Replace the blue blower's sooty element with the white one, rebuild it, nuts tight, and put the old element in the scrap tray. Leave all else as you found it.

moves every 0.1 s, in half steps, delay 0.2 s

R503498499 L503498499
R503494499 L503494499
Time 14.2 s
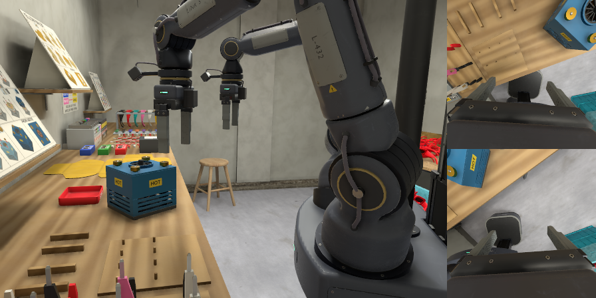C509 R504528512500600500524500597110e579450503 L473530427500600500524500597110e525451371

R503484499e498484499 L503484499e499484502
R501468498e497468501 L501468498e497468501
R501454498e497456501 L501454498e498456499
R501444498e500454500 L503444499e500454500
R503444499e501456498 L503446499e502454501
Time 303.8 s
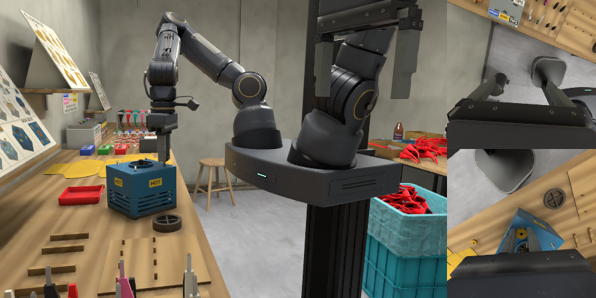C509 R457548478500600499484500401023e453449546 L542501359500600500452500588110e588421420

R502510501
R502508501
hold
R502498501
hold
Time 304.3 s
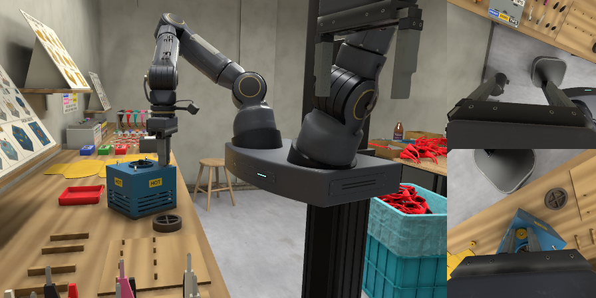C509 R457551478500600500484500401023e452450545 L542501359500600500452500588110e588421420

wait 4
R502498501502542501500
R502500501502586501500
R502500501500610500500
R502500501500610500500e516478486
R502500501500612500500
R502500501500610500500
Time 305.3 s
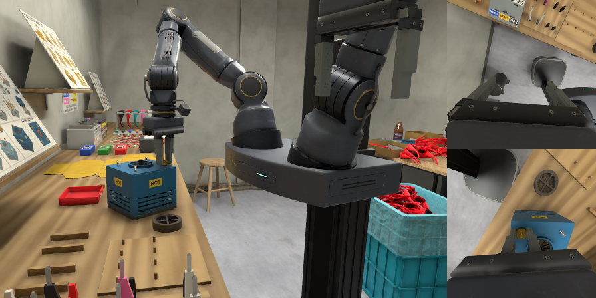C509 R457551478500600500432500426022e454447542 L542501359500600500452500588110e588421420

R502500501500610500500e514480484
R502498501500610500500
R502498501500612500500
R502498501500612500500
R502498501500614500500e515482482
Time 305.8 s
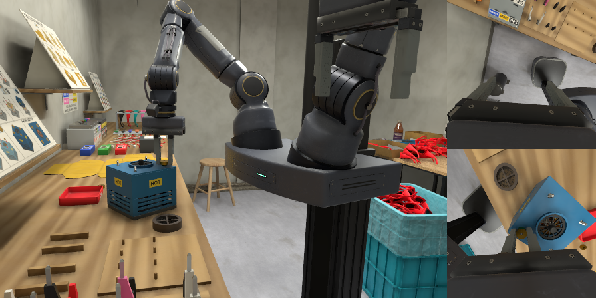C509 R457551478500600500401500514022e458441538 L542501359500600500452500588110e588421419

R502498501500612500500
R502498501500612500500
R502498501500612500500
R502498501500612500500
R502498501500610500500e516488485
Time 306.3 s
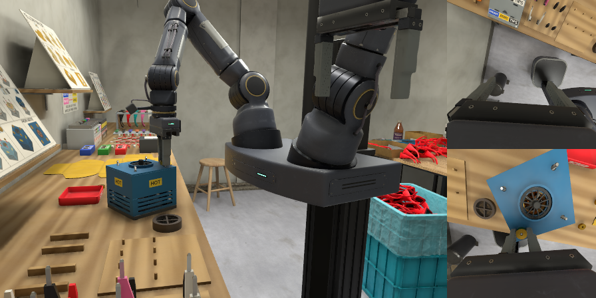C509 R457551478500600500458500591022e463436533 L542501359500600500452500588110e588421419

R502498501500612500500
R502498501500608500500
R502498501500610500500
R502498501500602500510
R502498501500568500509
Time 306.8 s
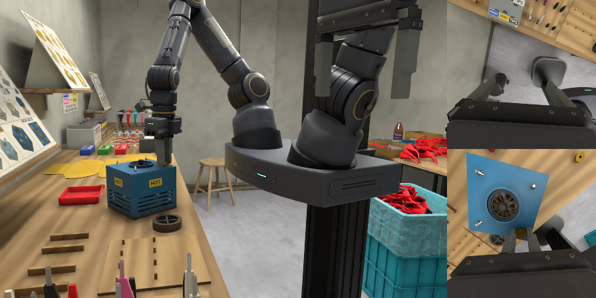C509 R457551478500600500552500586022e468432528 L542501359500600500452500588110e588421420

hold
hold
R501500503500492500500
R501500503500456500500e487508512
R501500503500416500500
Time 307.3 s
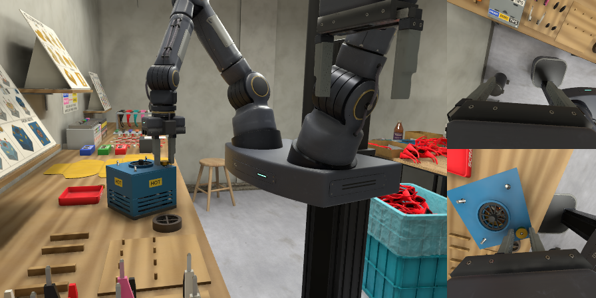C509 R457551478500600500581500559031e471430525 L542501359500600500452500588110e588421419

R501500503500394500500
R501498503500390500500
R501498503500388500500
R501498503500390500500e479518522
R502500501500390500500
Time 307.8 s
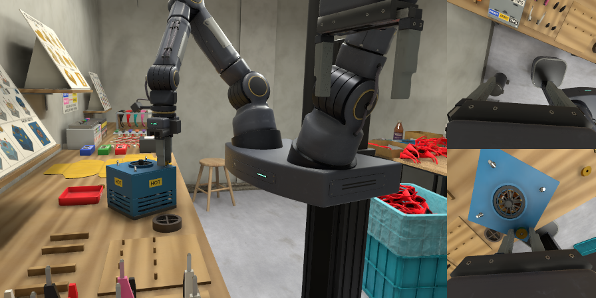C509 R457551478500600500516500599031e467433529 L542501359500600500452500588110e588421420

R501500503500390500500
R502500501500390500500
R501500503500388500500e480520520
R500498500500390500500
R499498502500390500500
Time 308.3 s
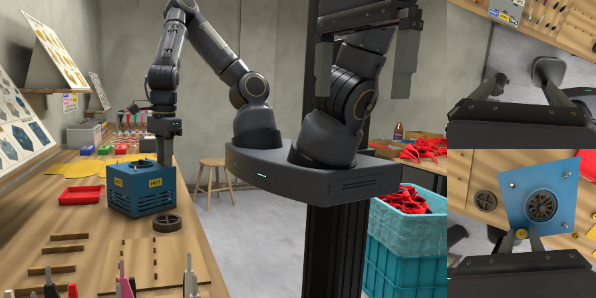C509 R458551478500600500427500568031e462437534 L542501359500600500452500588110e588421420

R502500501500388500500
R501500503500388500500e480524520
R502498501500388500500
R501498503500388500500
R501500503500390500500
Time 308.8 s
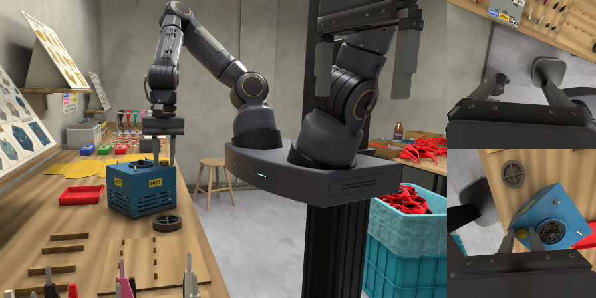C509 R457551478500600500403500477031e457442539 L542501359500600500452500588110e588421420

R502500501500390500500e481526518
R502500501500388500500
R501500503500396500500
R501500503500434500500
R502500501500474500500
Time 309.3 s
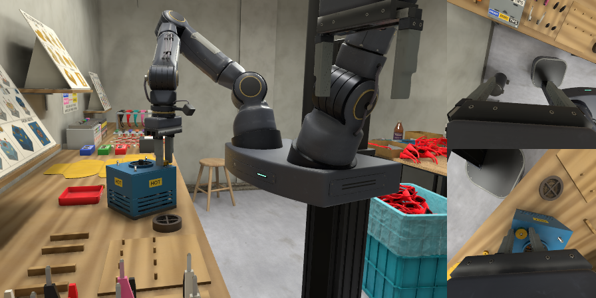C509 R457551478500600500465500406031e453448543 L542501359500600500452500588110e588421420

hold
hold
R501498503498500499479
hold
hold
